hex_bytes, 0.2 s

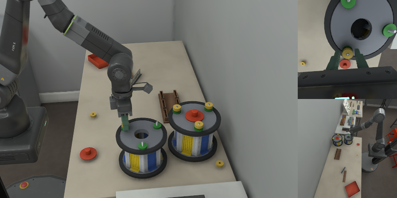R -100 740 870, 0 100 0, 17 0 -99, 38. Base. Camera 903, -1 59 81, 100 2 0

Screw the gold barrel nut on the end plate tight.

8008008008027FC5A3A7F800800800
